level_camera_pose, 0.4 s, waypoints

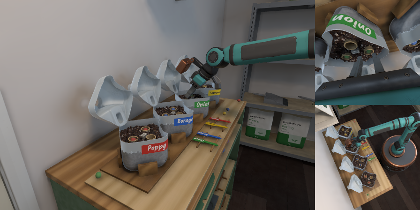R 151 291 901, -49 82 30, -52 0 -85, 29. Camera 436, -1 36 93, 100 2 0
R538573475451582530448500415029

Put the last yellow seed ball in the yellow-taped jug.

R567568479451582530448500415029
